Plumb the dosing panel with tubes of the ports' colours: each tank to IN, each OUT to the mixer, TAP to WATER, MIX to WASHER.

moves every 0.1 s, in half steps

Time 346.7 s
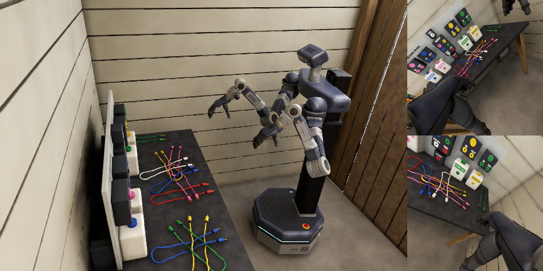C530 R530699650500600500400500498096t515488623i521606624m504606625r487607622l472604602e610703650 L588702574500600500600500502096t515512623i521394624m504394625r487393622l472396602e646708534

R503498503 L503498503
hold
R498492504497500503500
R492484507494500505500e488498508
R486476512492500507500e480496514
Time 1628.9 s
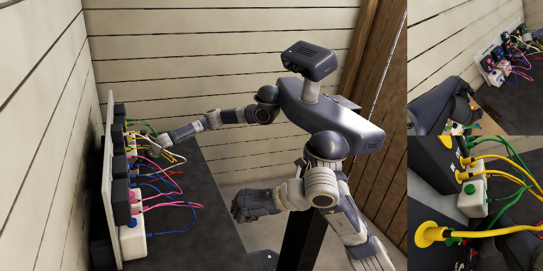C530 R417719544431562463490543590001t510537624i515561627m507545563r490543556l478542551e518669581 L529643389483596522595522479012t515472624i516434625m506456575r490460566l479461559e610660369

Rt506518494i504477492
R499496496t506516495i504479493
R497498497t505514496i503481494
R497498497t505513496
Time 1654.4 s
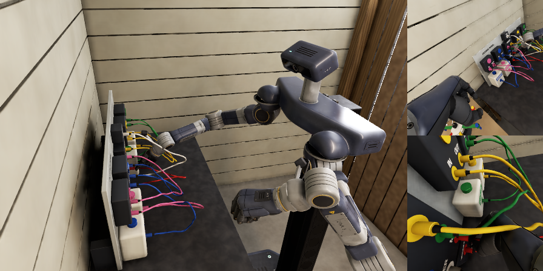C530 R421721544437568462489541591000t515538625i516556626m507544565r490541558l478541553e520671582 L529643389483596522595522479012t515472624i516434625m506456575r490460566l479461559e610660369

R495498497t501510497i502490497r500501499
R492498497t502511496i502489496m500500498r500501499
R492498497t502512496i502487496
R490498495t502513496i502486495r500501499
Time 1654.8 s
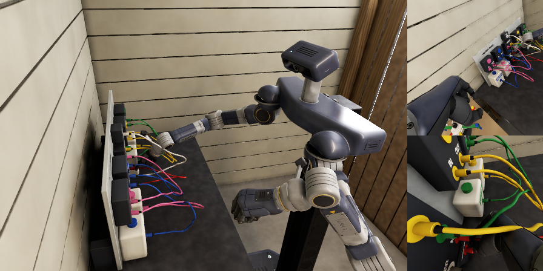C530 R421721544437568462490541591000t514539624i516556626m507545563r490542557l478541551e519671582 L529643389483596522595522479012t515472624i516434625m506456575r490460566l479461559e610660369

hold
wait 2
Rt504515494i503483493
R493496498t505522491i505476489
R493494498t505523490i505475488
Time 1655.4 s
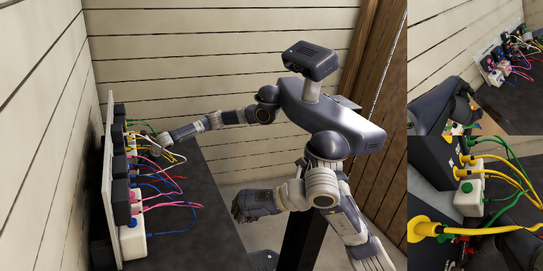C530 R420721544437568462490541591000t513540624i516557626m507545563r490543556l478541551e519670581 L529643389483596522595522479012t515472624i516434625m506456575r490460566l479461559e610660369

R492492497t505523490
R492492494
R491492492
R488494492
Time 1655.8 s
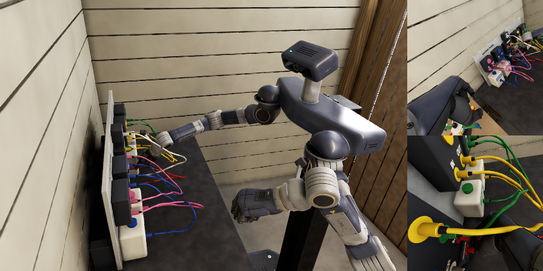C530 R420720544438569463490541591000t512541623i516557626m507545563r490543556l478541551e519670581 L529643389483596522595522479012t515472624i516434625m506456575r490460566l479461559e610660369

R488496492
R489496491
hold
hold
hold
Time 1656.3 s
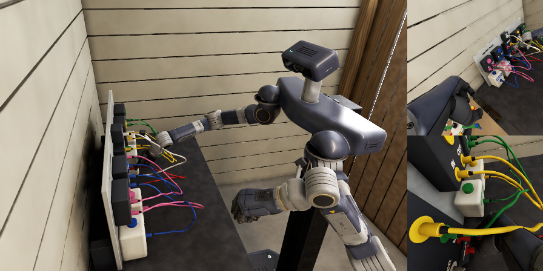C530 R420720544438569463490541591000t511541623i516558626m507545563r490543556l478541551e518670581 L529643389483596522595522479012t515472624i516434625m506456575r490460566l479461559e610660369

R487494490t507527487i506468484
R484494487t508529486i507467483
R481492484t508529486
R480492483i507466482
